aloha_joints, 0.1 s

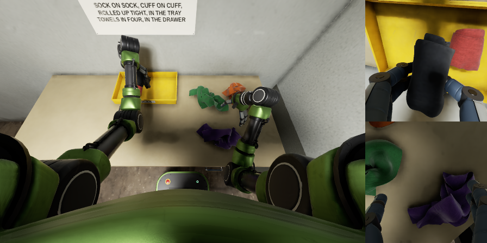R joints 16 4 129 32 -104 142, 466 -275 938, 0 0 -100, -79 -61 0, 126, tips 0 -75 145, 12 74 147, -12 74 146. L joints 2 40 79 -27 -105 -98, 716 253 966, 20 -24 -95, 2 97 -24, 20, tips 0 18 146, 12 -18 147, -12 -18 147. Torso joints 588. Base. Head 0 63. Camera 98 0 1573, 45 0 -89, 0 -100 0
[0.028, 0.694, 1.378, -0.473, -1.840, -1.707, 0.16, 0.000, 0.018, 0.146, 0.012, -0.018, 0.147, -0.012, -0.018, 0.147, 0.286, 0.069, 2.246, 0.563, -1.812, 2.482, 1.00, 0.000, -0.075, 0.145, 0.012, 0.074, 0.147, -0.012, 0.074, 0.146, 0.588, 0.000, 0.000, 0.000, 0.000, 1.100]

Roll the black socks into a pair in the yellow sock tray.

[0.028, 0.693, 1.378, -0.473, -1.840, -1.707, 0.13, 0.000, 0.016, 0.145, 0.012, -0.017, 0.147, -0.012, -0.017, 0.146, 0.286, 0.069, 2.246, 0.563, -1.812, 2.482, 1.00, 0.000, -0.075, 0.146, 0.012, 0.074, 0.147, -0.012, 0.074, 0.146, 0.588, 0.000, 0.000, 0.000, 0.001, 1.099]
